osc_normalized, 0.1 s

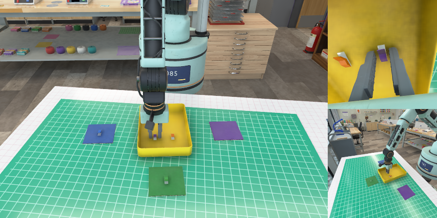R 581 -99 1, 0 0 -100, 0 -100 0, 20. Camera 1219 -98 581, -81 4 -58, 4 100 0

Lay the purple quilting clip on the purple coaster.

[0.000, 0.000, 0.000, 0.000, 0.000, 0.000, 1.00]
